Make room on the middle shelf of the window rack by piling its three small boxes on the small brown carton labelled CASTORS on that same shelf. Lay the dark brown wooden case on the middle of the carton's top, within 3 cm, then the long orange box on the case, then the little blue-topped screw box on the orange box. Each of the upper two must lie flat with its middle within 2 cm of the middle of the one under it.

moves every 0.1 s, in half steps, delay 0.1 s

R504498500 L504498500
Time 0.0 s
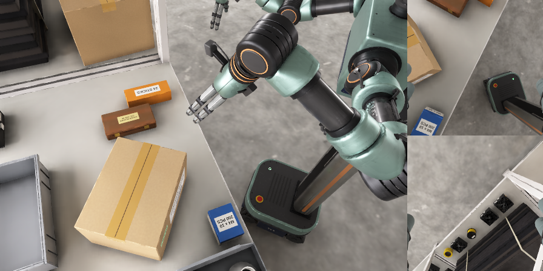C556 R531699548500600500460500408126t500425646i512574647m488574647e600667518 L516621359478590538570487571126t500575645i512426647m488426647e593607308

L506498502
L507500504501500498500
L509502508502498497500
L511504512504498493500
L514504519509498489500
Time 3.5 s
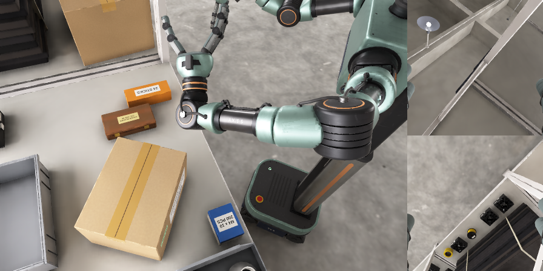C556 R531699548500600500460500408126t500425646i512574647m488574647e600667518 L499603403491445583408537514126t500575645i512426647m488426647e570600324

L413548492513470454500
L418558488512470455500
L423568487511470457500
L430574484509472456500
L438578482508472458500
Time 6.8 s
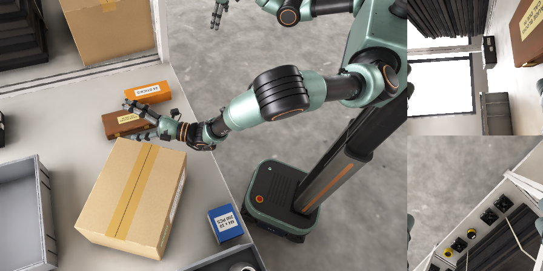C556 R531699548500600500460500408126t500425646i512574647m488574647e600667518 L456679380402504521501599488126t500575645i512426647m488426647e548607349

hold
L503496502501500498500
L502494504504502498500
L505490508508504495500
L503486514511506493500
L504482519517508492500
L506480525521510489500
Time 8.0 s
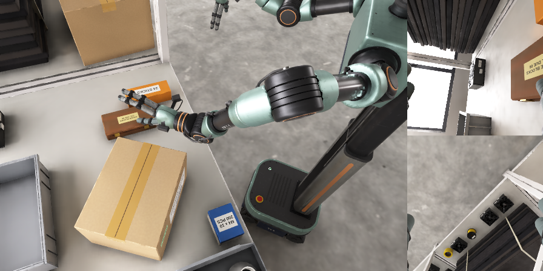C556 R531699548500600500460500408126t500425646i512574647m488574647e600667518 L457673389407511536518597515126t500575645i512426647m488426647e553602344

L523462538532516473500
L527460536534516469500
L531460534532516468500
L533460530529514466500
L535458527527510465500
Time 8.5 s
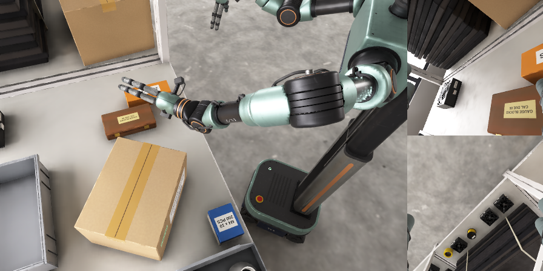C556 R531699548500600500460500408126t500425646i512574647m488574647e600667518 L462664398417520553544582538126t500575645i512426647m488426647e560597336

L537460521523508463500
L539460517521504463500
L536460511518500464500
L536462506517496466500
L533464497514492466500
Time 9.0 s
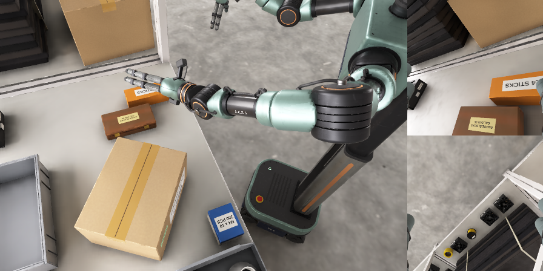C556 R531699548500600500460500408126t500425646i512574647m488574647e600667518 L471655404429533562568554549126t500575645i512426647m488426647e569595328

L531464491512488470500
L527464487510484473500
L525462483510480476500
L520462480510476480500
L515462476511474483500
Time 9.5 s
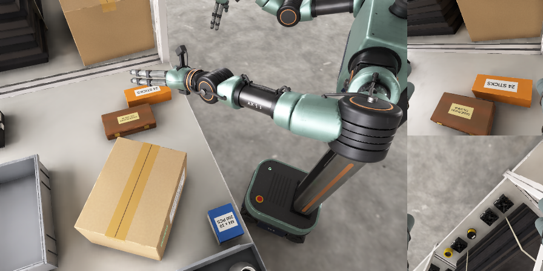C556 R531699548500600500460500408126t500425646i512574647m488574647e600667518 L477646401432544559573530562126t500575645i512426647m488426647e577597320

L513462472510474485500
L509462470510474488500
L508460469511474490500
L505462470511474493500
L505462473509474496500
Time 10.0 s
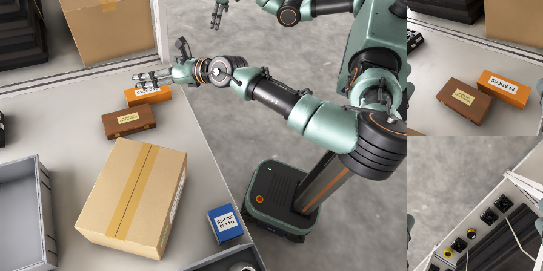C556 R531699548500600500460500408126t500425646i512574647m488574647e600667518 L478637394426548547559515579126t500575645i512426647m488426647e583600315

L504466474508476498500
L505468477510480499500
L506472480509484501500
L505478484506486502500
L506484487504490500500
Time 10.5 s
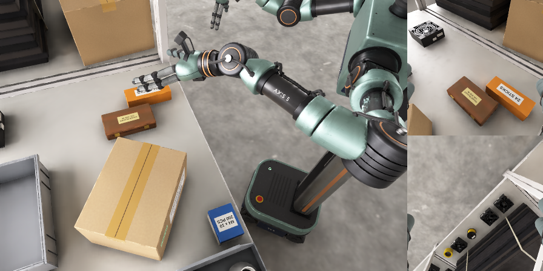C556 R531699548500600500460500408126t500425646i512574647m488574647e600667518 L478629387419546536543506590126t500575645i512426647m488426647e585603313

L505490492503494499500
L505494496
hold
hold
hold
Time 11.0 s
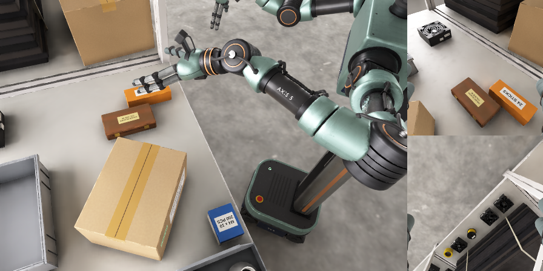C556 R531699548500600500460500408126t500425646i512574647m488574647e600667518 L478627385417545532538504592126t500575645i512426647m488426647e586603312

hold
hold
L507500500
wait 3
L504510493502498501500t500495500i500505500m500505500
L503526488
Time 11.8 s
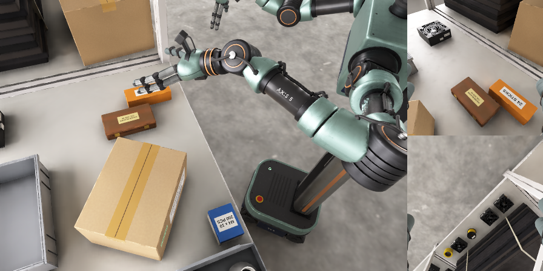C556 R531699548500600500460500408126t500425646i512574647m488574647e600667518 L478627385417546532538504592126t500575645i512426647m488426647e586604312

L501540487501496498500t500495500i500505500m500505500
L497546486502492497500t500496500i500504500m500504500e478594498
L498546489500490496500t500499500i500501500m500501500e469628509
L498540499500492496500t500493502i500506501m500506501e459654528
L500536504498492496500t500500501i500501500m500501500e460636541
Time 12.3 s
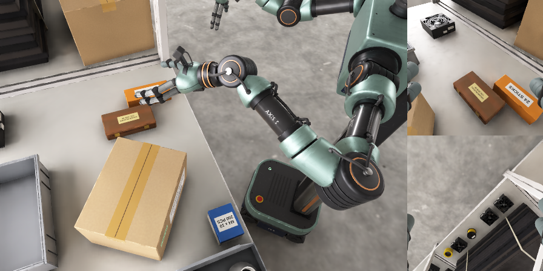C556 R531699547500600500460500408126t500425646i512574647m488574647e600667518 L477636382416546530535502594118t500568646i512433647m488433647e580629310

L498534506498492496500t500493501i500506501m500506501
R503498502 L493538507500488493500t500502499i500499500m500499500
L487544509499484490500t500496500i500503500m500503500
L481552514499480487500t500503498i500497499m500497499
L474558519498478485500t500502499
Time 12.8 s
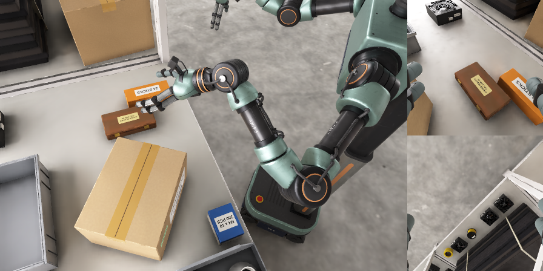C556 R531699548500600500460500408126t500425646i512574647m488574647e600667518 L475646383417551523527501596111t500564647i512437648m488437648e570659323

L468560525499474483500
L466562528498470480500
L468560532498468477500
L470558533499468476500
L470558536502468475500
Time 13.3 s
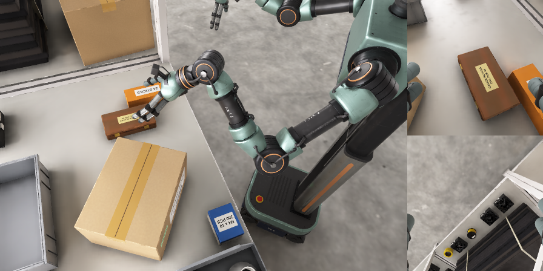C556 R531699548500600500460500408126t500425646i512574647m488574647e600667518 L465664389424565502502499600115t500566646i512435647m488435647e560680358

L469556535502468478500
L468552532502468478500
L468550532503466481500
L472544530503470483500
L481534523503478488500
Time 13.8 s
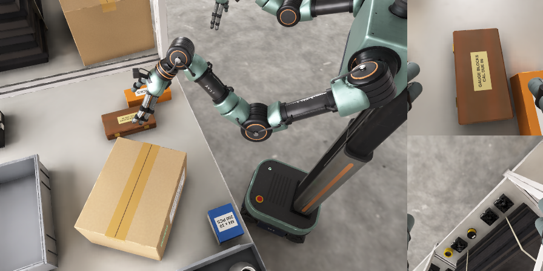C556 R531699548500600500460500408126t500425646i512574647m488574647e600667518 L458677396440579486477499597115t500566646i512435647m488435647e553677384

L489520514503486492500
L497508505502492497500
hold
L504498498
hold
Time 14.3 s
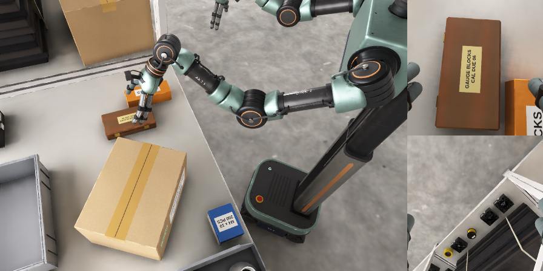C556 R531699548500600500460500408126t500425646i512574647m488574647e600667518 L453684401450584480462500593115t500566646i512435647m488435647e551672391

hold
hold
hold
L501496498
hold
hold
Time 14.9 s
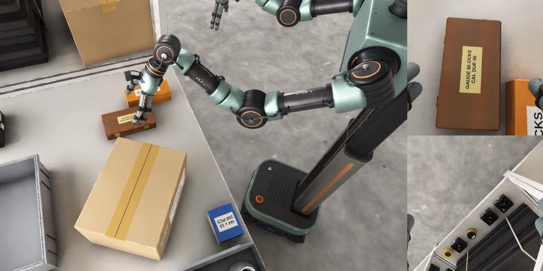C556 R531699548500600500460500408126t500425646i512574647m488574647e600667518 L453684401449584480463500593115t500566646i512435647m488435647e551672391

hold
L494512494
L481526488
L470542481
L463550479t500495500i500504500m500504500
L468546482t500494500i500505500m500505500
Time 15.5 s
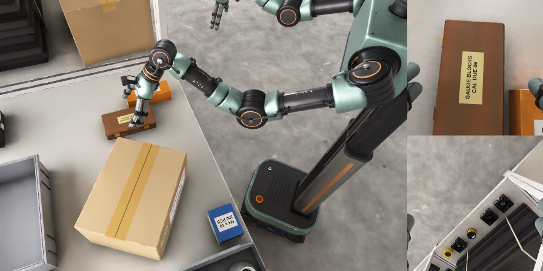C556 R531699548500600500460500408126t500425646i512574647m488574647e600667518 L449689398450584480463500593115t500566646i512435647m488435647e550671390

L475536487i500505500m500505500
L482526491i500505500m500505500
L490520494i500505500m500505500
L495508497t500499500i500505500m500505500
L501502498t500498500i500505500m500505500
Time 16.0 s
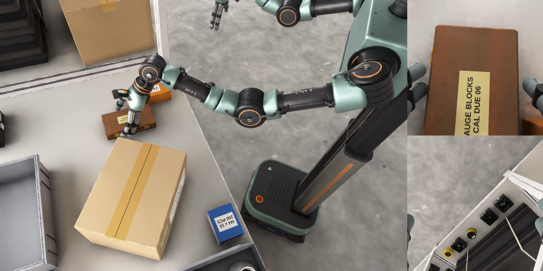C556 R531699548500600500460500408126t500425646i512574647m488574647e600667518 L442699395450584480462500593101t500560646i512442647m488442647e548668389

Lt500497500i500505500m500505500
Lt500496500i500505500m500505500
Lt500496500i500505500m500505500
Lt500496500i500505500m500500501
Lt500496500i500499500m500499500
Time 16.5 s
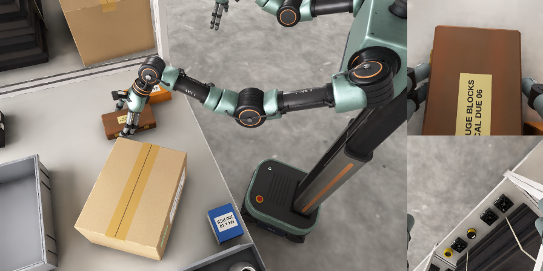C556 R531699548500600500460500408126t500425646i512574647m488574647e600667518 L442700395450584480462500593091t500556646i512448647m488448647e548668389

Lt500496500
L504494500i500504500m500503500
Lt500489500i500512500m500511500
Lt500480499i500519499m500518499
L503496499t500477499i500519500m500518500
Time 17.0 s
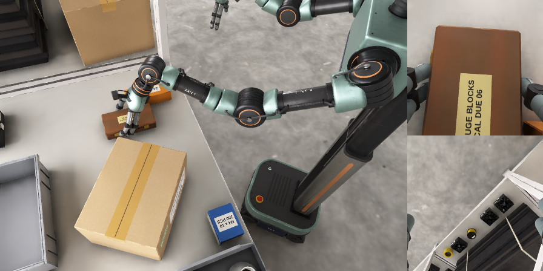C556 R531699548500600500460500408126t500425646i512574647m488574647e600667518 L442700395450584480463500593086t500553646i512449646m488449647e548668389

Lt500475498i500520499m500518499
Li500520499m500518499
hold
L504496500
L504486500
L506468499
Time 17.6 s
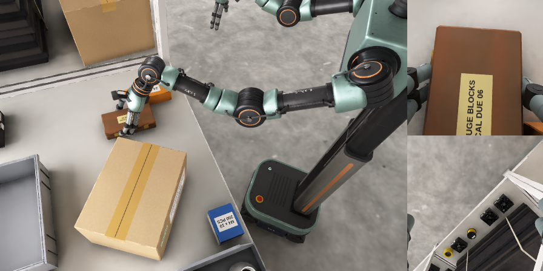C556 R531699548500600500460500408126t500425646i512574647m488574647e600667518 L442700395449584480463500593084t500552646i512451647m488450647e548668389

L507440497
L509418489
L513404480500498500500
L516406470
L516420467500498500500
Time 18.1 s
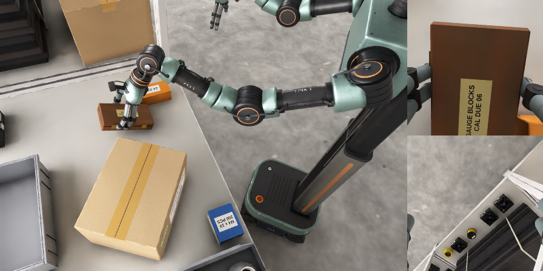C556 R531699548500600500460500408126t500425646i512574647m488574647e600668518 L442686393450584480462500593084t500552646i512451646m488451647e546664388

L514440474
L511464483
L508480495
hold
hold
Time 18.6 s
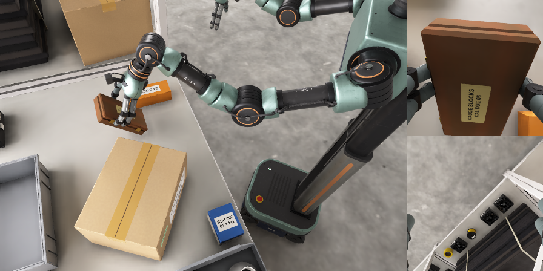C556 R531699548500600500460500408126t500425646i512574647m488574647e600667518 L444674387450584479462500592084t500552646i512451646m488450647e544661385

hold
hold
hold
L509492501
hold
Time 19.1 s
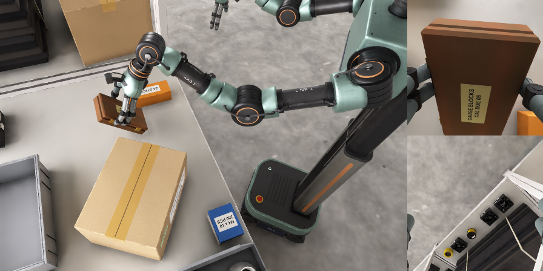C556 R531699548500600500460500408126t500425646i512574647m488574647e600667518 L444674387450584479461500592084t500552646i512451646m488450647e544661385

hold
hold
L507504500
L507516500
L506524499
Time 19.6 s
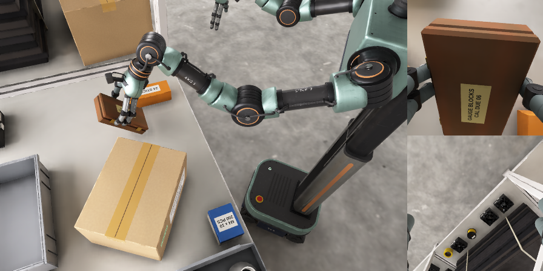C556 R531699548500600500460500408126t500425646i512574647m488574647e600667518 L445674387450584479461500592084t500552646i512451646m488450647e544661385

L503522499
L497518498498500503500
L490516496497500508500
L484520492495500511500
L480526490494500513500
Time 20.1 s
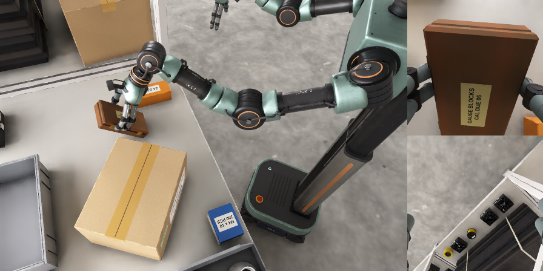C556 R531699548500600500460500408126t500425646i512574647m488574647e600667518 L443681387448582478462500592084t500552646i512451647m488451646e546664384

L479532489493500515500
L479532492495500516500
L482536491495500516500
L484536492497500517500
L486536491495500516500
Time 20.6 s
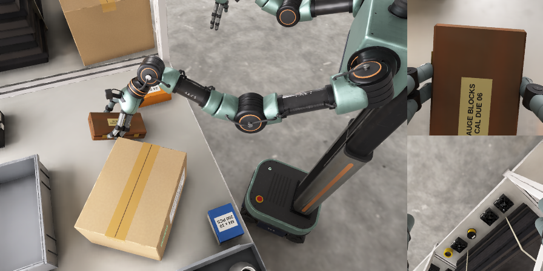C556 R531699548500600500460500408126t500425646i512574647m488574647e600667518 L436689384439575474461501592084t500552646i512451647m488451646e548668384

L492530495495500516500
L495524497496500514500
L498520499496500510500
L501512498497500508500
L503508499498500506500t500481499i500515499m500513500
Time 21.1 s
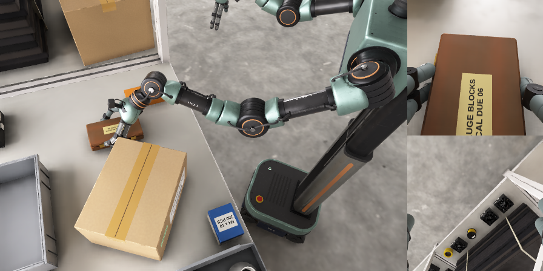C556 R531699548500600500460500408126t500425646i512574647m488574647e600667518 L433698382431566471461500592084t500552646i512451647m488451646e551673383

Lt500493500i500505500m500504500
Lt500501500i500499500m500499500
Lt500502500i500498500m500498500
Lt500503500i500497500m500497500
Lt500504500i500496500m500496500
L503498499t500510500i500489500m500489500
